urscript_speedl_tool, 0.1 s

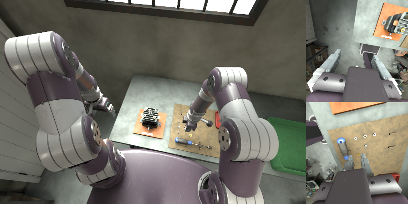R 209 802 342, -1 100 0, 20 0 98, 25. L -251 638 348, 0 100 -1, 98 0 -20, 94. Base. Camera 1722, 0 84 55, 100 0 0

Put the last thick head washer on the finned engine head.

speedl(in_tool([-0.113, 0.000, 0.171, 0.00, 0.00, 0.00]), a=5) # right
rq_move(188) # right
speedl(in_tool([0.000, 0.000, 0.000, 0.00, 0.00, 0.00]), a=5) # left
rq_move(0) # left
set_base([0.000, 0.000, 0.00])
